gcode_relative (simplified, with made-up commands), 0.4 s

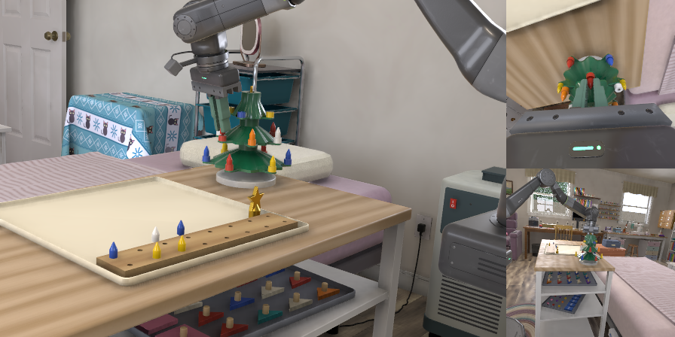R 680 153 926, -2 -25 -97, 100 -9 0, 10. Base. Camera -381 1074 1158, 70 -67 -22, -68 -73 6

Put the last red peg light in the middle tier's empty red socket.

G91 G1 X0.6 Y-0.3 Z-3.2 A0.0 B0.0 C0.0 S8.2
